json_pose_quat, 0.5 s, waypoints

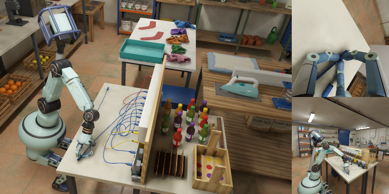R 350 -356 6, -12 -55 -83, -93 -23 28, 11, tips 0 -11 134, 14 9 132, -10 7 134. Base. Camera 792 -1214 1165, -9 79 -60, 98 17 8
{"arm": {"position": [0.350, -0.356, 0.006], "rotation": [0.268, 0.775, -0.560, 0.119], "gripper": 0.011, "thumb": [0.000, -0.011, 0.134], "index": [0.014, 0.009, 0.132], "middle": [-0.010, 0.007, 0.134]}, "base": [0.000, 0.000, 0.000]}

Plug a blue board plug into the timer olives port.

{"arm": {"position": [0.350, -0.356, 0.008], "rotation": [0.267, 0.775, -0.560, 0.118], "gripper": 0.003, "thumb": [0.000, -0.009, 0.130], "index": [0.010, 0.006, 0.131], "middle": [-0.006, 0.004, 0.130]}}
